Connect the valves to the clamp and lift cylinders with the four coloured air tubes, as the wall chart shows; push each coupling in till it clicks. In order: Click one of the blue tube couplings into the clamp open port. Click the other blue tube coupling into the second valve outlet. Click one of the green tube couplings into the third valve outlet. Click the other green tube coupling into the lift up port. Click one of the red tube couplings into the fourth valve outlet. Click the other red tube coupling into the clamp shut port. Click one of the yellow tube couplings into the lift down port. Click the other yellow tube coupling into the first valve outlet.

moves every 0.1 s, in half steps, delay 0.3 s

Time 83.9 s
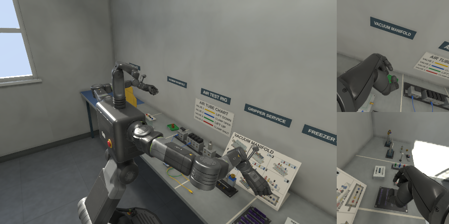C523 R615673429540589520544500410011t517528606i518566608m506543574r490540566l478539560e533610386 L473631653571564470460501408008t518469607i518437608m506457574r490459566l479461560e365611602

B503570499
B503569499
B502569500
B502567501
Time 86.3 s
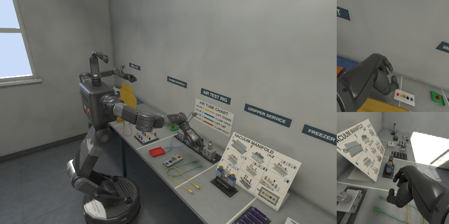C523 R554673520540589520544500410011t517528606i518566608m506543574r490540566l478539560e470610480 L412631744571564470460501408008t518469607i518437608m506457574r490459566l479461560e301611696

R500544500
R499572498
R499586498500502500500
R499594498
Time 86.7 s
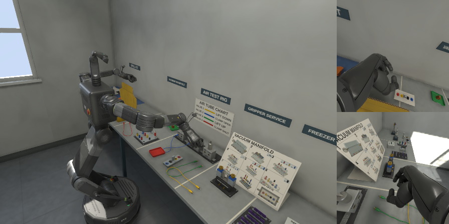C523 R554675521540589520544500410011t517528606i518566608m506543574r490540566l478539560e470610480 L412631745571564470460501408008t518469607i518437608m506457574r490459566l479461560e301611696

R499594498502502499500
R497586499
R498574501e517532527
R498556501e510532517
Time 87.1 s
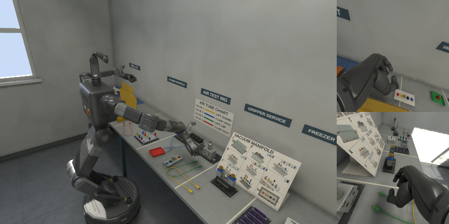C523 R554693520540589519544500410011t517528606i518566608m506543574r490540566l478539560e473613484 L412631745571564470460501408008t518469607i518437608m506457574r490459566l479461560e301611696

R499540498e508522514
R499520498
hold
R498498501500502500500
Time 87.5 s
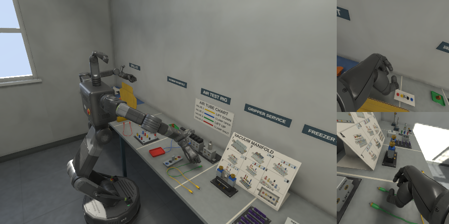C523 R553707520541589520543500410011t517528606i518566608m506543574r490540566l478539560e477618490 L412631745571564470460501408008t518469607i518437608m506457574r490459566l479461560e301611696

hold
hold
hold
R506510503
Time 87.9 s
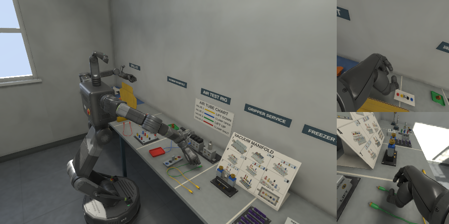C523 R553708520541589519543500410011t517528606i518566608m506543574r490540566l478539560e477619491 L412631745571564470460501408008t518469607i518437608m506457574r490459566l479461560e301611696

R513520507
R521534509
R524540510
R525548511
R521546509
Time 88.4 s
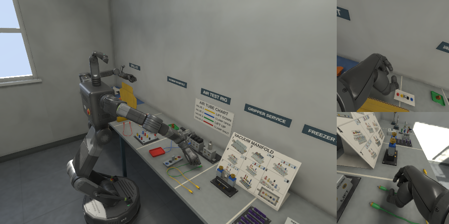C523 R554710521541589519543500410011t517528606i518566608m506543574r490540566l478539560e479620493 L412631745571564470460501408008t518469607i518437608m506457574r490459566l479461560e301611696

R513536507e505530525
R506524503
hold
R502502499
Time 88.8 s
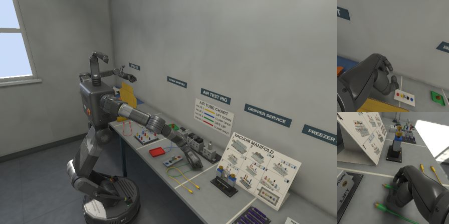C523 R559719523541589519543500410011t517528606i518566608m506543574r490540566l478539560e482626500 L412631745571564470460501408008t518469607i518437608m506457574r490459566l479461560e301611696

hold
hold
hold
R499502498
R499504498
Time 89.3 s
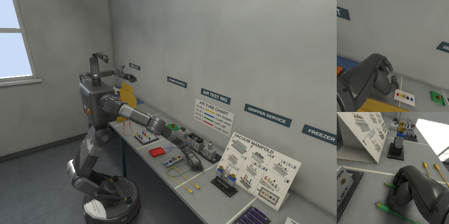C523 R560723523541589519542500409011t517528606i518566608m506543574r490540566l478539560e482629503 L412631745571564470460501408008t518469607i518437608m506457574r490459566l479461560e301610696

R499504498
R500504500
R500504500
R500504500
R500504500
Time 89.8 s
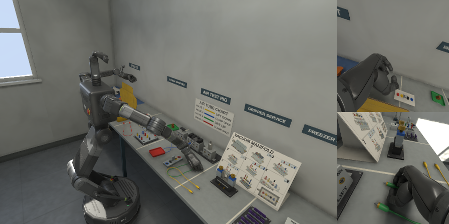C523 R560724523541589519542500409011t517528606i518566608m506543574r490540566l478539560e482629503 L412631745571564470460501408008t518469607i518437608m506457574r490459566l479461560e301610696

R500506500
R500498500
hold
hold
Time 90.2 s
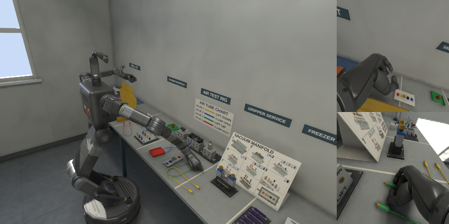C523 R560724523541589519542500409011t517528606i518566608m506543574r490540566l478539560e482630503 L412631745571564470460501408008t518469607i518437608m506457574r490459566l479461560e301610696

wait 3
Rt500504500i500496500
Rt500505500i500495500
Ri500495500
Ri501495500m500500501
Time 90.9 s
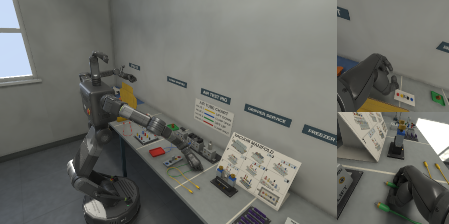C523 R560724523541589519542500409011t517528606i518566608m506543574r490540566l478539560e482630503 L412631745571564470460501408008t518469607i518437608m506457574r490459566l479461560e301610696

Ri501495500
Rt500501500i501495500
Rt500502500i500499500
Rt501507496i501492495m500500499r500500499l500501499
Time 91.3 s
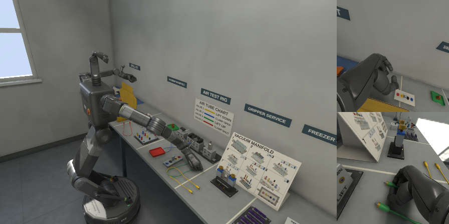C523 R560724523541589519542500409004t517533606i518560608m506543574r490540566l478539560e482630503 L412631745571564470460501408008t518469607i518437608m506457574r490459566l479461560e301610696

Rt502518489i503483488m500500497r500500497l501500497
Rt504526482i506476480
Rt504525482m500500497r500500497l501501497
Rt503524484i505477483m500500497r500500497l501501497
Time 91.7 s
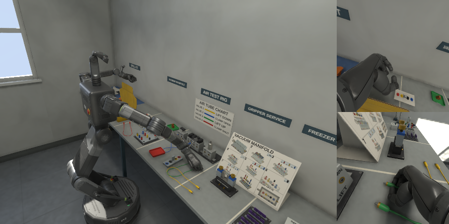C523 R560724523541589519542500409001t518534606i519557608m506543574r490540566l478539560e482630503 L412631745571564470460501408008t518469607i518437608m506457574r490459566l479461560e301610696

Rt502520488i504480487m500500497r500500497
Rt502516491i504483490m500500497r500500497l500500498
Rt501511493i502487492m500500497r500500497l500500498
Ri503487492m500500497l500500498
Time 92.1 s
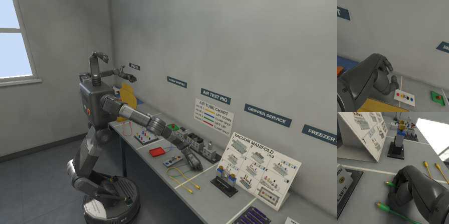C523 R560724523541589519542500409000t518536605i519556607m506543570r490540562l479540556e482630503 L412631745571564470460501408008t518469607i518437608m506457574r490459566l479461560e301610696

Rm500500497r500501497l500501498
R499488498
R497466499t502513493m500501498l500501499
R495438507
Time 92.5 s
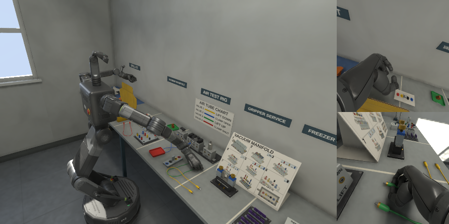C523 R560724523541589519542500409000t517535606i520556608m506543566r490540559l479540553e482630503 L412631745571564470460501408008t518469607i518437608m506457574r490459566l479461560e301610696

R487416526503496501500m500501498r499501499l500501499
R479406544505492502500t502514492i503486491m500501499
R469410559506490503500t503517490i504483489r500502499
R462428572507488505500t503520488i504481487e497466486
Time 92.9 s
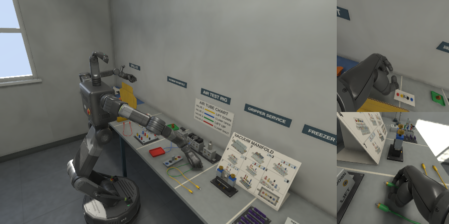C523 R560718524541589519542500409000t517535606i519556608m506544564r490541557l478541552e482627500 L412631745571564470460501408008t518469607i518437608m506457574r490459566l479461560e301610696

R457452586507488505500t503522485i505479484e503478501
R454478593507488505500t504525483i506477482e509496516
R450500599507488505500e517504530
R453520596507488505500t503521487i505480486m500500499r499501499l500501499
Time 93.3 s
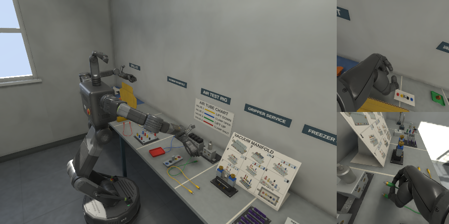C523 R554701535538589525548505412000t518535606i519556608m506545563r490543556l478542551e479619493 L412631745571564470460501408008t518469607i518437608m506457574r490459566l479461560e301610696

R456542589507488505500t502517490i504483489m500501498r499501498
R468556578507490505500t502512493i503487492
R491564562
R511558544503496501500m500499501r500500501l500499500
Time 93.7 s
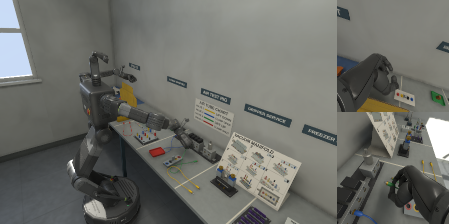C523 R544700554533589532555510417000t518536606i519556608m506545563r490543556l478542551e482619499 L412631745571564470460500408008t518469607i518437608m506457574r490459566l479461560e301611696

R520544528t501514492i503486491
R517528513t502517490i504483489l501499501
R509512504t502520488i504481486
Rt502516490i504484489
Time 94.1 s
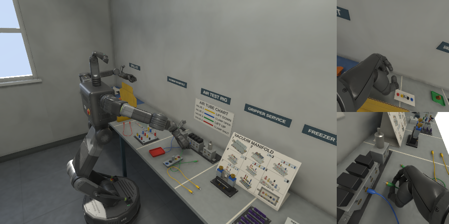C523 R541712568529588537558514420001t518535606i519556608m506546561r490543555l478543550e486626510 L412631745571564470460501408008t518469607i518437608m506457574r490459566l479461560e301611696

Rt502512493i503487492
hold
hold
R504498502
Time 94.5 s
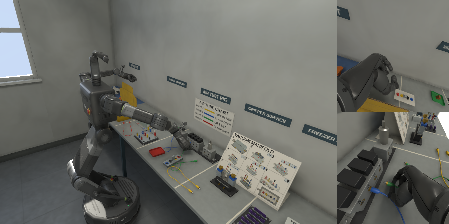C523 R544716570529588537559514420000t518536606i519556608m506545562r490543556l478542551e486628513 L412631745571564470460501408008t518469607i518437608m506457574r490459566l479461560e301611696

R509498504
R513496507502500499500
R514496508
R516496507503500498500e504498516
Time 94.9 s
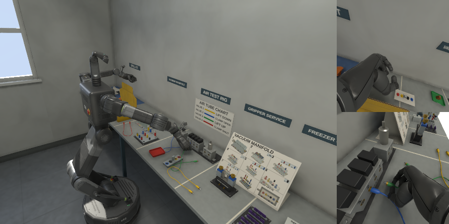C523 R544716570529588537559514420000t518535606i519556608m506545562r490543556l478542551e486628513 L412631745571564470460501408008t518469607i518437608m506457574r490459566l479461560e301611696

R516496507
R515496506t501514493i503486492
R510498506
hold
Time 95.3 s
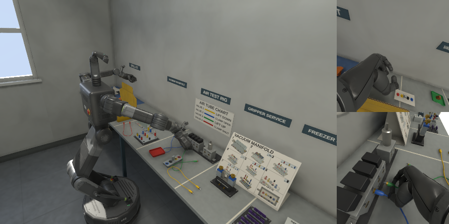C523 R547715572529588538559515421000t518535606i519556608m506545562r490543556l478542551e487628515 L412631745571564470460501408008t518469607i518437608m506457574r490459566l479461560e301611696

R500498500501500497500
hold
R499500498500500500500
hold
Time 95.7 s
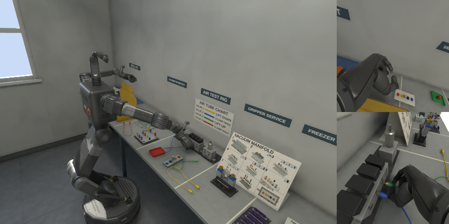C523 R549715573530587539559515421000t517535606i519556608m506545562r490543556l478542551e487628517 L412631745571564470460500408008t518469607i518437608m506457574r490459566l479461560e301610696

hold
R502498499
R504498500
R505498502
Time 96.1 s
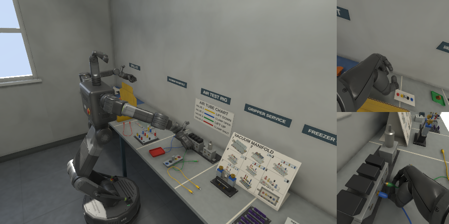C523 R549715573530587539559515421000t517535606i519556608m506545562r490543556l478542551e487628517 L412631745571564470460501408008t518469607i518437608m506457574r490459566l479461560e301610696

R504498502
R504500502
R504500502
R504498502
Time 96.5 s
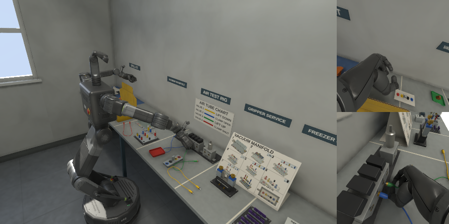C523 R550715573530587539559515421000t517535606i519556608m506545562r490543556l478542551e487628517 L412631745571564470460501408008t518469607i518437608m506457574r490459566l479461560e301610696

R505498504t503517490i504483489
Rt503520488i504481487m500500501
Rt504523485i505478484
Rt505525483i506476481
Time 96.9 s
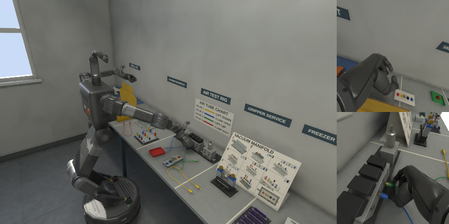C523 R550715574530587539559515421000t517535606i519556608m506545562r490543556l478542551e487629518 L412631745571564470460501408008t518469607i518437608m506457574r490459566l479461560e301610696

Rt505527480i506474478
Rt506528479i507473477
hold
hold
hold
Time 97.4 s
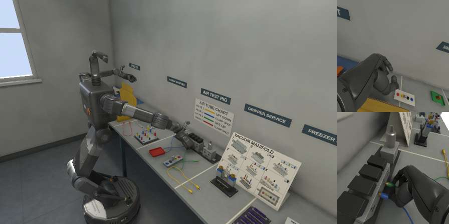C523 R550715574530587539559515421000t516536606i519556608m506545563r490543556l478542551e487629518 L412631745571564470460501408008t518469607i518437608m506457574r490459566l479461560e301610696

hold
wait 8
R503496505501506497500
R502492508502510496500
R504492511
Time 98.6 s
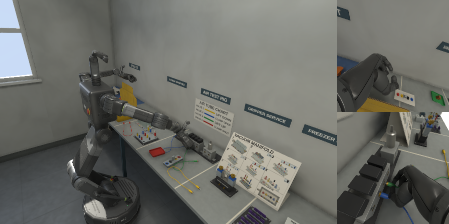C523 R550715574530587539559515421000t517536606i518556609m506545563r490543556l478542551e487629518 L412631745571564470460501408008t518469607i518437608m506457574r490459566l479461560e301610696

R507492512t505528478i507472476
R511492515
R512492516
R510492517
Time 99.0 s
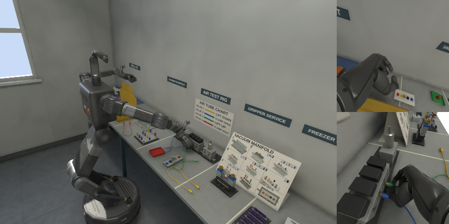C523 R550715574533586538556515418000t516537606i518557609m506545563r490543556l478542551e488629519 L412631745571564470460501408008t518469607i518437608m506457574r490459566l479461560e301610696

R511492519
hold
hold
hold
